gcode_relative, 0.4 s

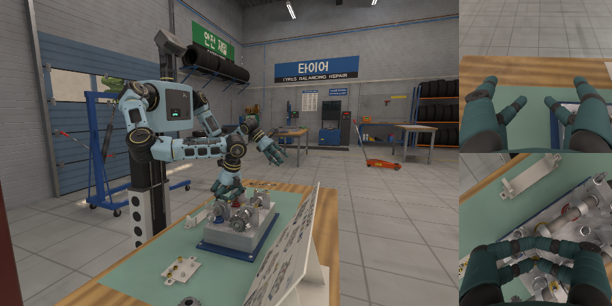R 452 -199 146, -27 19 -94, 56 83 0, 0, tips 19 -6 107, 19 5 107, -19 9 109, -19 -10 109. L 592 114 245, 70 3 -71, 2 -100 -2, 112, tips 19 66 131, 19 -66 131, -19 -22 132, -19 23 131. Base. Camera 805 -949 463, -40 90 -17, 91 41 -1

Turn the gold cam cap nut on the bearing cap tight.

T1 G91 G1 X19.0 Y5.5 Z-0.2 A-0.5 B0.0 C-50.1 S0.0
T1 M100 (thumb) 0.0 -5.4 3.5
T1 M100 (index) 0.0 7.5 5.5
T1 M100 (middle) 0.0 6.8 6.0
T1 M100 (ring) 0.0 -7.1 6.0
